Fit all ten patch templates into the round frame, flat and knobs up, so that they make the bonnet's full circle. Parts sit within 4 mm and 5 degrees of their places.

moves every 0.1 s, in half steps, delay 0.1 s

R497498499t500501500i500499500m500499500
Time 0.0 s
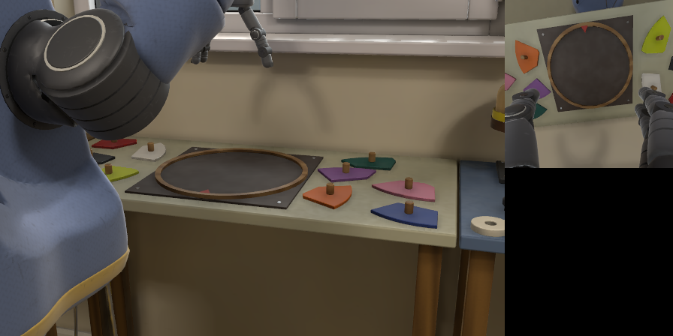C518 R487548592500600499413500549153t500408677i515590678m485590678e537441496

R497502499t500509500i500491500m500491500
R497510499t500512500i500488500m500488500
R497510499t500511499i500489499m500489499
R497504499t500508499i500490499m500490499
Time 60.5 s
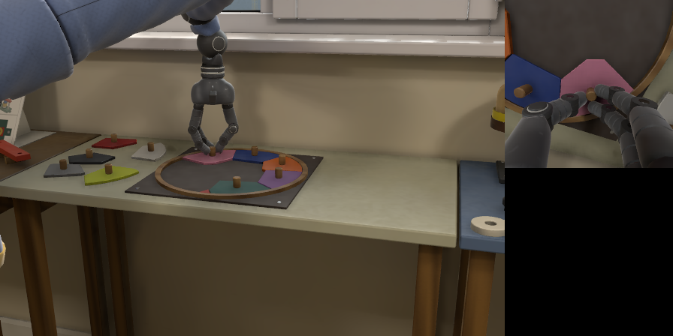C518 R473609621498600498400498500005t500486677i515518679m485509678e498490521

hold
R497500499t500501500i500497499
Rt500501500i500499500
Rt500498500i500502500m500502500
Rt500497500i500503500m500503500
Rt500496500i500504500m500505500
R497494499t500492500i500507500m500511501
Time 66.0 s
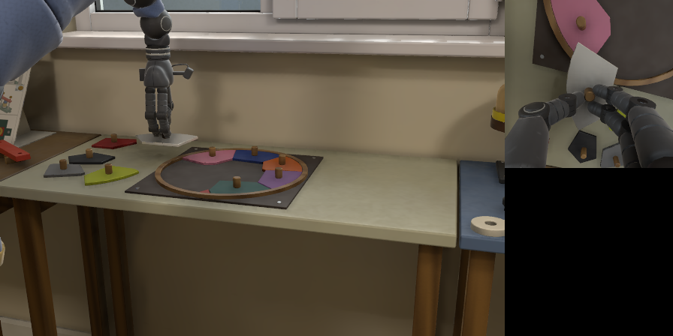C518 R442596615500600500503500400007t500483676i515515678m485509677e476458522

R520496454500416500500
R520496454500418500500e521486468
R522498453499418498500e534502467
R523498455499416498500e543512466
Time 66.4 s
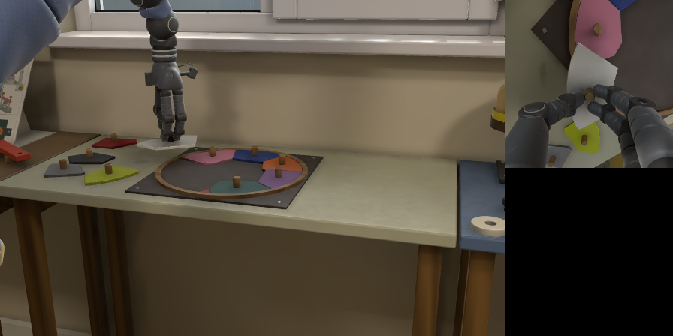C518 R447596606500600500559500419007t500483676i515515678m485509677e479453515

R520498454500416500500e536506466
R519502457500422500500e540512468
R517510461499430498500e530512476
R513526470499446498500e522516490
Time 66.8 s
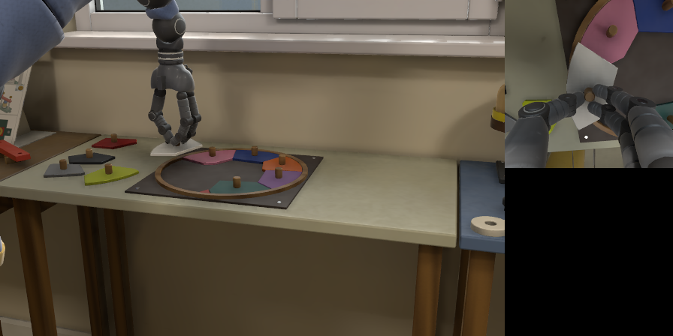C518 R452597597500600500593500464007t500483676i515515678m485509677e487454507

R507536480499464498500e523530501
R501534490498482501500e529540507
R500528496e527540508
R497512499e515526506
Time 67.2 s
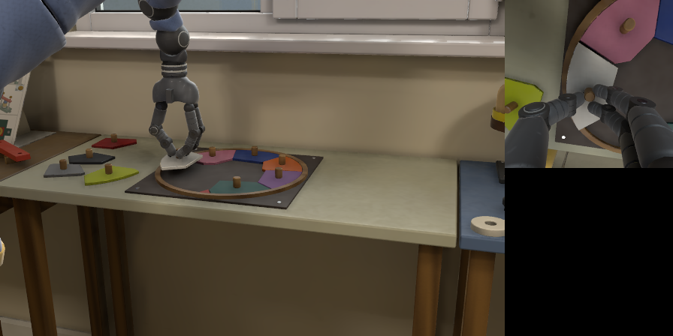C518 R453605594499600499598501481007t500483676i515515678m485509677e491460508

R496502500
R496496500501500497500
hold
hold
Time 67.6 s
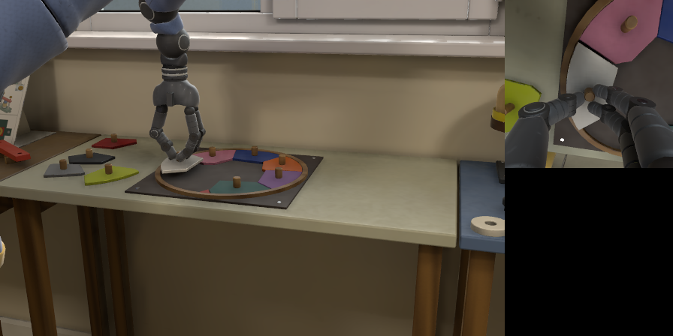C518 R453605594500600500598500481007t500483676i515515678m485509677e491461508

hold
hold
R497498502501500497500
R496500505502500495500
R496502505501500493500
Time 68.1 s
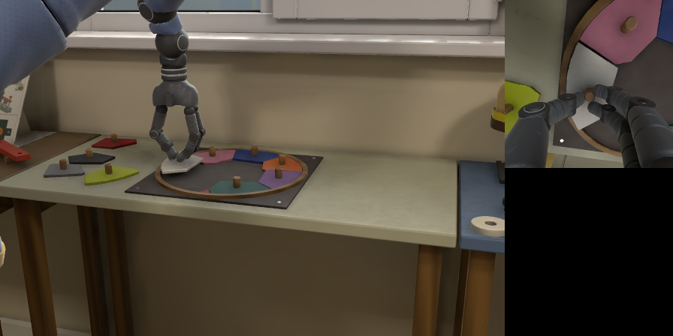C518 R453605594502600500598498481007t500483676i515515678m485509677e490461509

R497506502
R497510499501500497500
R497514499
R497510502
